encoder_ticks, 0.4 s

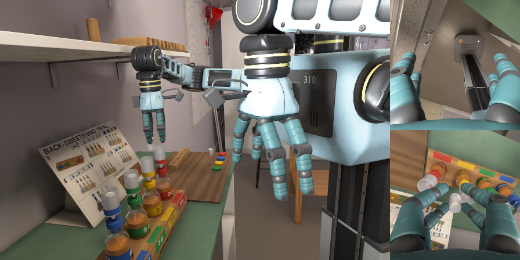R joints 93 52 -77 106 -83 104 157, 451 -206 290, -2 0 -100, 20 98 -1, 17, tips 18 -17 131, 19 16 131, -19 17 131, -19 -17 131. L joints 115 64 -88 131 -65 101 -20, 331 201 330, 0 0 -100, 0 -100 0, 112, tips 19 66 131, 19 -66 131, -19 -66 131, -19 66 131. Torso joints 832. Base. Camera 517 514 485, -24 -94 -25, -96 26 -6
3103,2635,1171,3259,1099,3236,3837,17,18,-17,131,19,16,131,-19,17,131,-19,-17,131,3359,2776,1045,3542,1305,3195,1819,112,19,66,131,19,-66,131,-19,-66,131,-19,66,131,832,0,0,2048

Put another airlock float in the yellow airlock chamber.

3105,2570,1152,3206,1079,3215,3845,17,18,-17,131,19,17,132,-19,13,130,-19,-13,129,3360,2776,1047,3542,1308,3196,1819,112,19,66,131,19,-66,131,-19,-66,131,-19,66,131,831,0,0,2048
